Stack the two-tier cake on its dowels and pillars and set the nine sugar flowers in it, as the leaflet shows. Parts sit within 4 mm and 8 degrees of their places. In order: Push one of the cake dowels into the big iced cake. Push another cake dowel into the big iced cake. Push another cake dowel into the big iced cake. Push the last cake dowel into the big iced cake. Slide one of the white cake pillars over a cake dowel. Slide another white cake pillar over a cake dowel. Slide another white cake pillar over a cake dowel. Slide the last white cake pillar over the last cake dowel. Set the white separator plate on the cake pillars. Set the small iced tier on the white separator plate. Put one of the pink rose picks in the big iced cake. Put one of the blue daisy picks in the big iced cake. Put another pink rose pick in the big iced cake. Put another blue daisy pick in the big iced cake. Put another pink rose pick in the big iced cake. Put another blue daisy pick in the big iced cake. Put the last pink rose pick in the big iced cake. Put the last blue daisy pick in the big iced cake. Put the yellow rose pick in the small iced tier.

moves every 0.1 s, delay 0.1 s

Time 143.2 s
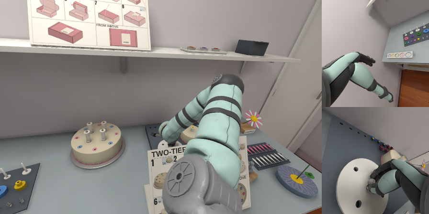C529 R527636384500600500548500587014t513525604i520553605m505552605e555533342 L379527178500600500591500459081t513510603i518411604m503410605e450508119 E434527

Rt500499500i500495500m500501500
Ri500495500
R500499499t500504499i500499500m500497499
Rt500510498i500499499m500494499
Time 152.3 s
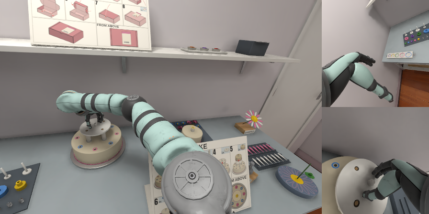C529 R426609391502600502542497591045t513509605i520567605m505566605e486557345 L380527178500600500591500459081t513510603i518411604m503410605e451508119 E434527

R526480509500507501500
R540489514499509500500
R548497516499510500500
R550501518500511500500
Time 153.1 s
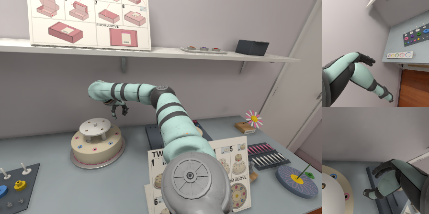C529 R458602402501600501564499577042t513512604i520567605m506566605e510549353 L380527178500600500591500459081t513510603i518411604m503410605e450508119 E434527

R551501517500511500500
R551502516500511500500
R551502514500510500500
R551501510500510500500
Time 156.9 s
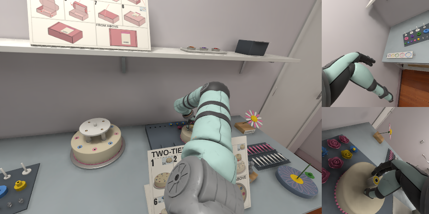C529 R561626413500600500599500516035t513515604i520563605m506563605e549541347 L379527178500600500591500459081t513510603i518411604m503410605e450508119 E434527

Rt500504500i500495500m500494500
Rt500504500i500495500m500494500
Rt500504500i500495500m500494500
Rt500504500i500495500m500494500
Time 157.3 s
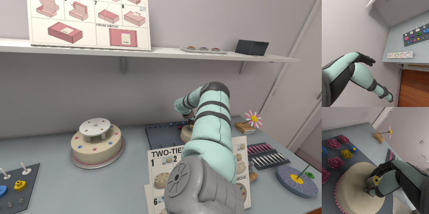C529 R561626413500600500599500516024t513519604i520557605m506556606e549541347 L379527178500600500591500459081t513510603i518411604m503410605e450508119 E434527

Rt500504500i500495500m500497500
Rt499504500i500495500m500500499
Rt499504500i500495500
Rt500501500i500499500m500497499
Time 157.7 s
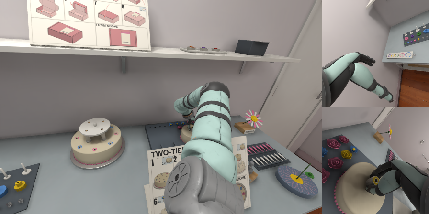C529 R561626413500600500599500516018t513523605i520552606m506554606e549541347 L379527178500600500591500459081t513510603i518411604m503410605e450508119 E434527

Rt501510497i499495498m499492498
Rt502519494i498491497m499488496
R500495498t502521492i498490496m499488495
R501482498500498500500t502522492i498489496m499488495
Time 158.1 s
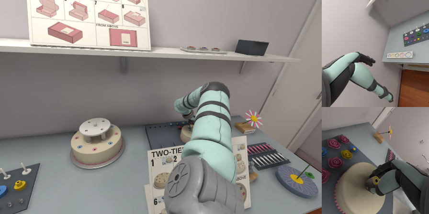C529 R561626412500600500599500516014t513524604i520551605m505552605e549541347 L379527178500600500591500459081t513510603i518411604m503410605e450508119 E434527

R501466499500495500500t502523491i498489496m499487494
R499453498500490500500t502524491i498488496m499486494
R493447497501485500500t502524490e518474482
R479452498501483500500i498488495
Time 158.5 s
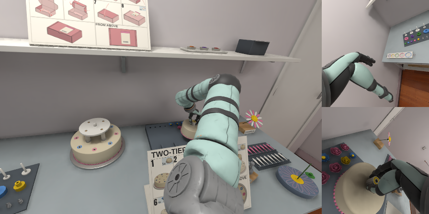C529 R560612412501600500596499527013t513525604i520550605m504552606e553533343 L379527178500600500591500459081t513510603i518411604m503410605e450508119 E434527

R464464499500484500500t502525490
R455477500499484500500
R450485501499483500500
R448489501500483501500
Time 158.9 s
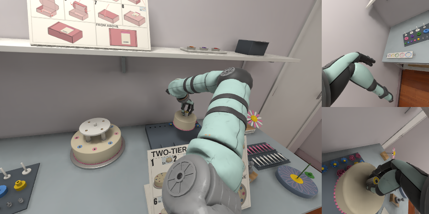C529 R544599413501600500586499551013t513525604i520550605m504552606e557528339 L379527178500600500591500459081t513510603i518411604m503410605e450508119 E434527

R448490499500483501500
R448490498500483500500
R448490499501484500500
R448490499501484501500
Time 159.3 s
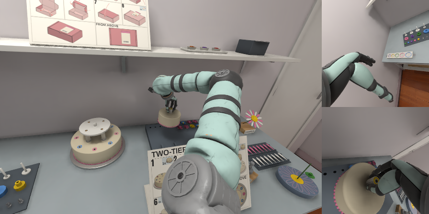C529 R518595414501600500568499573013t513525604i520550605m504552606e551532343 L379527178500600500591500459081t513510603i518411604m503410605e450508119 E434527

R448490499500483501500
R449491497500483501500
R449490494500483501500
R449490490500483500500
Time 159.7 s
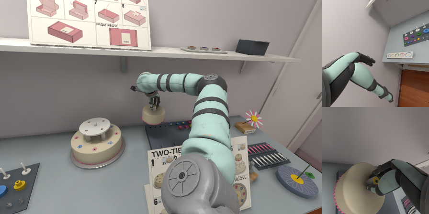C529 R497593413500600500549500587013t513525604i520550605m504552606e546536347 L379527178500600500591500459081t513510603i518411604m503410605e450508119 E434527

R450490487500483500500e478507508
R451489485501484501500
R451489482501484501500
R451490481500483500500t501524490
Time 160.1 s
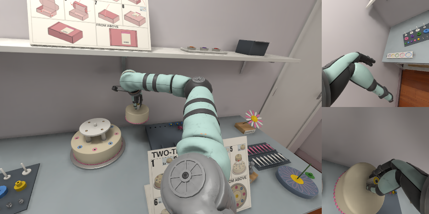C529 R474590408500600501526499597013t513525604i520550605m504552606e537540350 L379527178500600500591500459081t513510603i518411604m503410605e450508119 E434527

R452490481500483501500
R452490480500483501500
R452490480500483500500
R452490480500483500500
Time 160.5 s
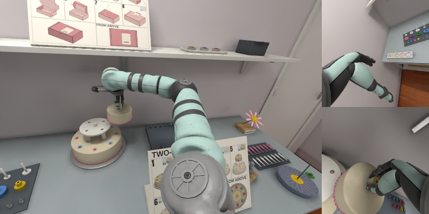C529 R450587400501600500496500600013t513525604i520550605m504552606e522544353 L380527178500600500591500459081t513510603i518411604m503410605e450508119 E434527

R453490481500484501500
R456491482500485501500
R462494484500486501500
R473499488501490501500
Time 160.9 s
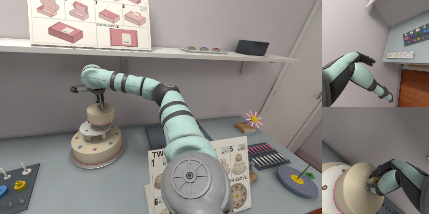C529 R432585393500600500476500597013t513525604i520550605m504552606e512547353 L380527178500600500591500459081t513510603i518411604m503410605e451508119 E434527

R485504492501493500500
R494503496
R500499498500499501500
hold
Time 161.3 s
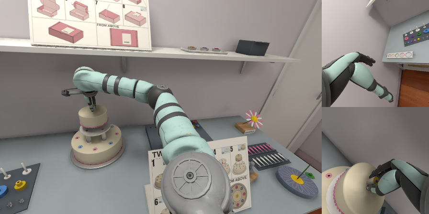C529 R425587391500600501467499594013t513525604i520550605m504552606e507549352 L380527178500600500591500459081t513510603i518411604m503410605e451508119 E434527

hold
hold
hold
R501500498
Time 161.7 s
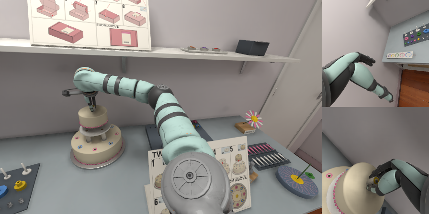C529 R425587391500600501467499594013t513525604i520550605m504552606e507549352 L380527178500600500591500459081t513510603i518411604m503410605e451508119 E434527

R502504498
R502506498
R502507499
R501507499e497502500
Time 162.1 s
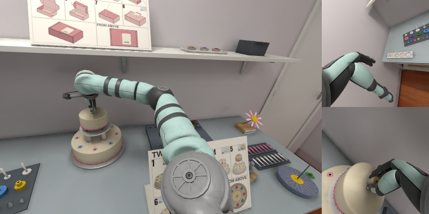C529 R426591391500600501467499594013t513525604i520550605m504552606e507550352 L380527178500600500591500459081t513510603i518411604m503410605e451508119 E434527

R501506498e497501500
R501505498t501524490i497488495m501486492e498502500
R502503498e499502500
hold
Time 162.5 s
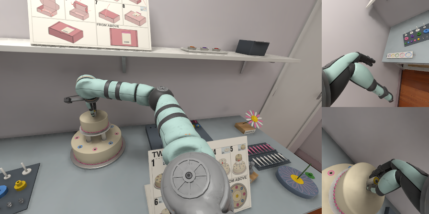C529 R426595391500600501467499594013t513525604i520550605m505552606e507551352 L380527178500600500591500459081t513510603i518411604m503410605e451508119 E434527

R501497499m499487494
hold
hold
R501499499t501519493i498492497m498490496
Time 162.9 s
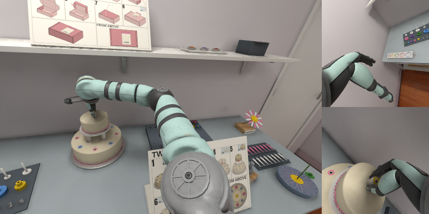C529 R426595391500600501467499594014t512524604i520550605m507552605e507551352 L380527178500600500591500459081t513510603i518411604m503410605e451508119 E434527

Rt500507498i499497499m499497499
Rt500499500i500501500m500501500
Rt501499500i500501500
Rt501498500i500502500m501501500
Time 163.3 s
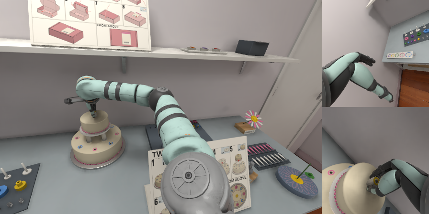C529 R425595391500600501467499594018t512522604i520552605m507554606e507551353 L380527178500600500591500459081t513510603i518411604m503410605e450508119 E434527

Rt500498500i500502500m501502500
Rt500495500i500506500m500506499
Rt500491500i500512500m499512499
Rt501488500i500515500m499514499
R501498499t501491500m499510500
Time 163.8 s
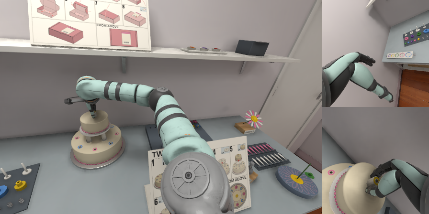C529 R425595391500600501467499594028t512518604i520557605m507560605e507551352 L380527178500600500591500459081t513510603i518411604m503410605e450508119 E434527

hold
Rm499501500
hold
hold
R501496499
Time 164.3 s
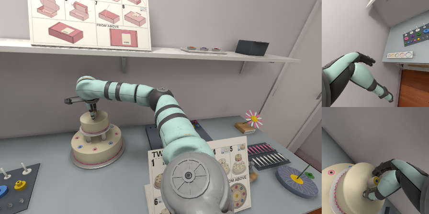C529 R426595391500600501467499594047t513509604i520568605m506569605e507551352 L380527178500600500591500459081t513510603i518411604m503410605e450508119 E434527

R501484499
R503474500500501500500
R517481503500503499500
R532494506501505498500
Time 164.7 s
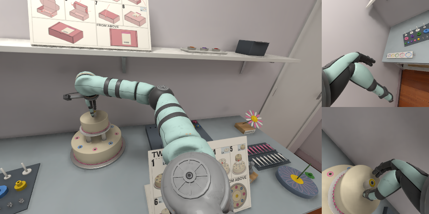C529 R427589391500600501468499595047t513509604i520569605m505569605e510548353 L380527178500600500591500459081t513510603i518411604m503410605e451508119 E434527

R543504508500507498500
R550508510500509498500
R552510511500509498500
R552510510500508497500
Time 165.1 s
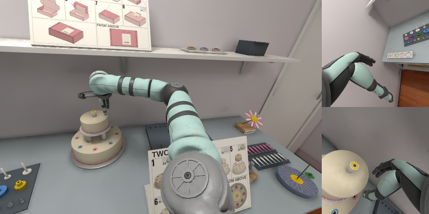C529 R443591394502600501478499597047t513509604i520569605m505569605e521546353 L380527178500600500591500459081t513510603i518411604m503410605e450508119 E434527

R551510510500508497500
R551510510500509497500
R551510510500509497500
R550510511500509498500
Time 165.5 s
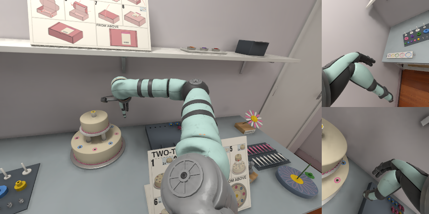C529 R466596399506600501490499600047t513509604i520569605m505569605e536541351 L379527178500600500591500459081t513510603i518411604m503410605e450508119 E434527

R550510513500508498500
R550510515500508497500
R549510517500509497500
R547510520500509497500
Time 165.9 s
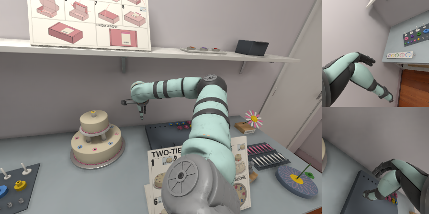C529 R488601405510600500503499600047t513509604i520569605m505569605e547536347 L379527178500600500591500459081t513510603i518411604m503410605e450508119 E434527

R547510522499509497500
R546510522499508498500
R546510523500508498500
R547510523500509498500
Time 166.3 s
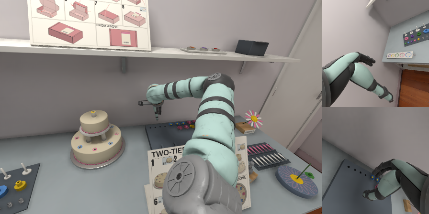C529 R509607415513599497517501599047t513509604i520569605m505569605e550534345 L379527178500600500591500459081t513510603i518411604m503410605e450508119 E434527

R547510523500509497500
R546510523500508497500
R545512523500508498500
R544515522500509498500
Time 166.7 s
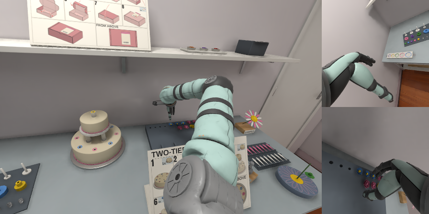C529 R530612425516599494529501596047t513509604i520569605m505569605e549536346 L379527178500600500591500459081t513510603i518411604m503410605e450508119 E434527

R535520518500508497500
R525526512500507497500
R513527506500505499500
R504525501500503499500e489519504
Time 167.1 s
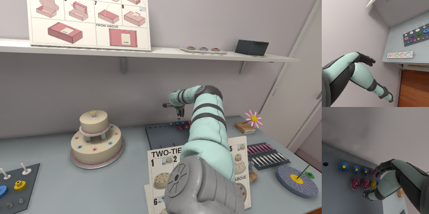C529 R546621433518598491541500591047t513509604i520569605m505569605e545547350 L379527178500600500591500459081t513510603i518411604m503410605e450508119 E434527

R500514498e493509502
Re496501501
R500498498
hold
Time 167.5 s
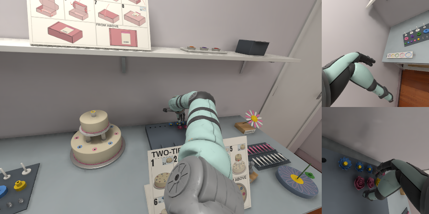C529 R547629434519598491543500590047t513509604i520569605m505569605e542551351 L379527178500600500591500459081t513510603i518411604m503410605e450508119 E434527

R500499499
R499505501
R499513502
R500518500
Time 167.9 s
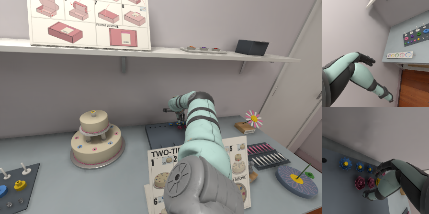C529 R547630434519598491543500590047t513509604i520569605m505569605e541553352 L379527178500600500591500459081t513510603i518411604m503410605e450508119 E434527

R500519499
R500516499501499500500
R501511499
hold
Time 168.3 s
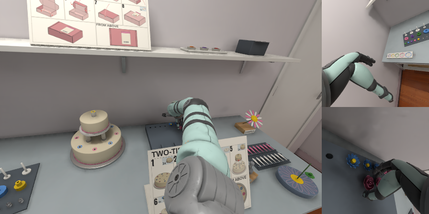C529 R546638434519598491543500590047t513509604i520569605m505569605e539560352 L379527178500600500591500459081t513510603i518411604m503410605e450508119 E434527

R500500498
hold
hold
Rt500504500i500497500m500498500
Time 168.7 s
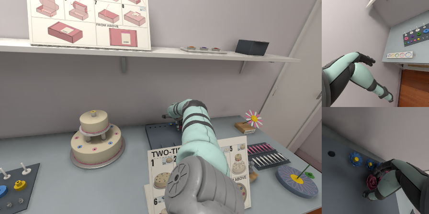C529 R546640434519598491543500590047t513509604i520569605m505569605e538561352 L379527178500600500591500459081t513510603i518411604m503410605e450508119 E434527

R501498499t500506500i500495500m500495500
hold
Rt500505500i500495500m500495500
Rt500504500i500496500m500495500
Rt500504500i500496500m500495500
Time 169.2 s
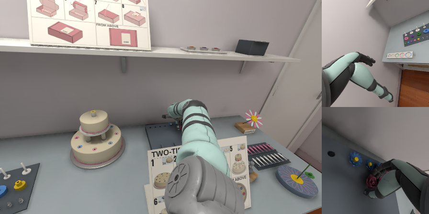C529 R547640435519598491543500590036t513515604i520564605m505564605e538561352 L379527178500600500591500459081t513510603i518411604m503410605e450508119 E434527

Rt500504500i500496500m500495500
Rt500499500i500496500m500500501
Ri500496500m500501500
Rt500501500i501500500m500499500
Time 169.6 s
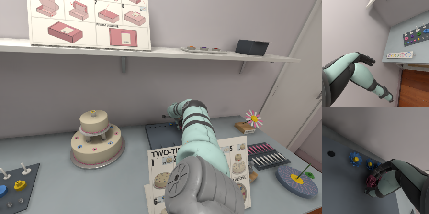C529 R547640435519598491543500590030t513517605i520559605m505560606e538561352 L379527178500600500591500459081t513510603i518411604m503410605e450508119 E434527

R500495499t500504500i500501500m500498499
R500484499
R501472499500501500500i500499500m500498500
R501464498500502500500m500497500
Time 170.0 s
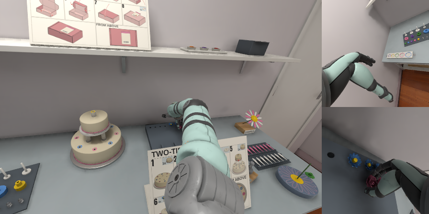C529 R546637435519598491543500590030t513517605i520559605m505560605e539559352 L379527178500600500591500459081t513510603i518411604m503410605e450508119 E434527

R501460498499504500500
R503456498499508499500m500497499
R508455496499511498500
R522462490498513498500
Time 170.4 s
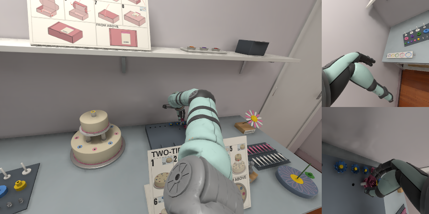C529 R547621434519598489549500587029t513517605i520559605m505560606e542549351 L379527178500600500591500459081t513510603i518411604m503410605e450508119 E434527

R537474483498513498500
R545486479498513498500
R548494478498513497500
R548497478498513498500
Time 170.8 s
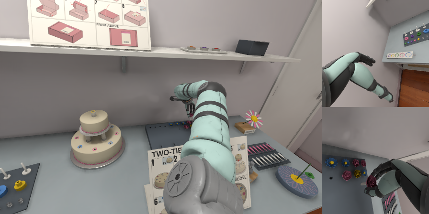C529 R561609428519597483565500576029t513517605i520558605m505560605e548541348 L379527178500600500591500459081t513510603i518411604m503410605e450508119 E434527

R548498478498513498500
R547498478498513498500
R547497478497513498500
R547498479497513498500
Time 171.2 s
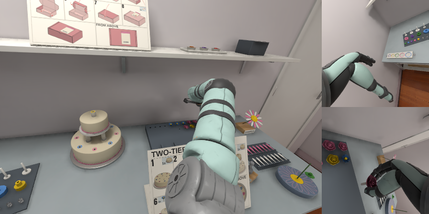C529 R582609418518596477579500561029t513517605i520558605m505560605e552537345 L379527178500600500591500459081t513510603i518411604m503410605e450508119 E434527

R545498480498513498500
R540498482498511499500
R532498485499508499500
R518498491499505499500
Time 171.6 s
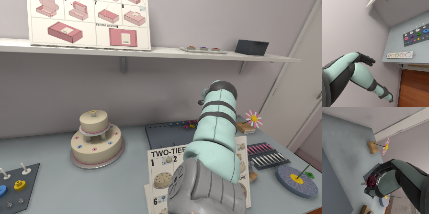C529 R601609410514594470589501545029t513517605i520558605m505560605e553540345 L379527178500600500591500459081t513510603i518411604m503410605e450508119 E434527

hold
hold
hold
hold
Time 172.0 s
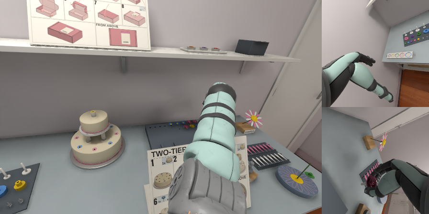C529 R606609407514594468591501541029t513517605i520558605m505560605e554542346 L379527178500600500591500459081t513510603i518411604m503410605e450508119 E434527

B501500501
B506502508
B517507520
B529512534
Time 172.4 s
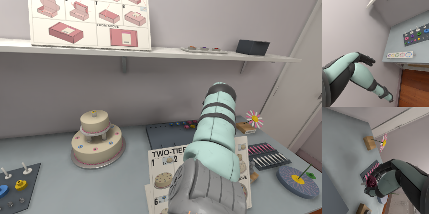C529 R605610407513594468591501541029t513517605i520558605m505560605e549542346 L379526178499600500591501459081t513510603i518411604m503410605e447508119 E434527

B539517547
R491495499 B548520557
B554523564
B556525568
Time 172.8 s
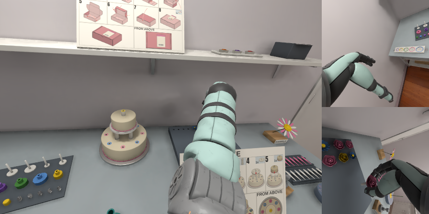C529 R605609408514594469591501541029t513517605i520558605m505560605e552541345 L378527178500600500591500459081t513510603i518411604m503410605e448508119 E434527

B555525568
B553523565
B548521559
B540518549
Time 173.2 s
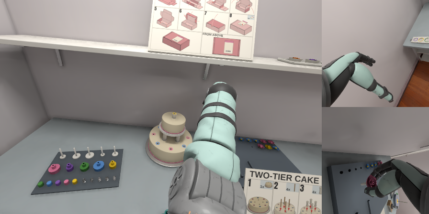C529 R606609407514594468591500541029t513517605i520558605m505560605e555541345 L379527178500600500591500459081t513510603i518411604m503410605e451508118 E434527

B531513537
B520508524
hold
hold
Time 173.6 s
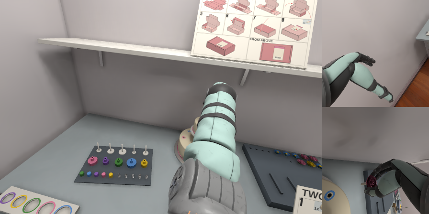C529 R607608407515594468591500541029t513517605i520558605m505560605e557541345 L380527178500600500591500459081t513510603i518411604m503410605e453508119 E434527

hold
hold
hold
hold
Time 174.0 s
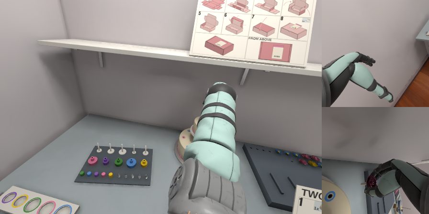C529 R605610407514594468591501541029t513517605i520558605m505560605e552542346 L379526178499600500591501459081t513510603i518411604m503410605e448508119 E434527

hold
hold
hold
hold
